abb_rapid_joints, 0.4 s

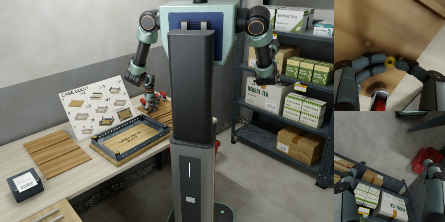R joints 20 10 90 10 -109 -90, 514 -300 221, 0 0 -100, 0 100 0, 126, tips 0 -75 146, 12 74 147, -12 74 147. L joints -2 24 71 26 -70 -19, 375 424 7, 0 0 -100, -98 19 0, 14, tips 0 18 129, 12 -13 130, -12 -13 131. Torso joints 917. Base. Camera -1195 -305 895, 83 32 -46, 34 -94 -6
T_ROB_R: MoveAbsJ [19.7,10.3,89.6,10.3,-109.3,-90.1], vmax, fine, tool0;
T_ROB_R: g_MoveTo 126.1;
T_ROB_R: Set_thumb [0.0,-74.9,145.6];
T_ROB_R: Set_index [11.5,73.7,146.7];
T_ROB_R: Set_middle [-11.5,73.7,146.7];
T_ROB_L: MoveAbsJ [-2.0,24.2,70.7,25.7,-70.4,-19.5], vmax, fine, tool0;
T_ROB_L: g_MoveTo 14.1;
T_ROB_L: Set_thumb [0.0,18.0,129.4];
T_ROB_L: Set_index [11.5,-13.1,130.4];
T_ROB_L: Set_middle [-11.5,-13.2,130.7];
Set_torso [917.4];
Set_base [0.0,0.0,0.0];

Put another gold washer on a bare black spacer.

T_ROB_R: MoveAbsJ [19.6,10.3,89.9,10.3,-109.4,-90.0], vmax, fine, tool0;
T_ROB_R: Set_index [11.5,73.6,146.8];
T_ROB_R: Set_middle [-11.5,73.6,146.8];
T_ROB_L: MoveAbsJ [-6.8,27.1,78.4,28.1,-72.9,-18.2], vmax, fine, tool0;
T_ROB_L: g_MoveTo 0.0;
T_ROB_L: Set_thumb [0.0,13.8,128.0];
T_ROB_L: Set_index [11.5,-10.1,129.4];
T_ROB_L: Set_middle [-11.5,-10.2,129.7];
Set_base [0.0,-0.1,0.0];
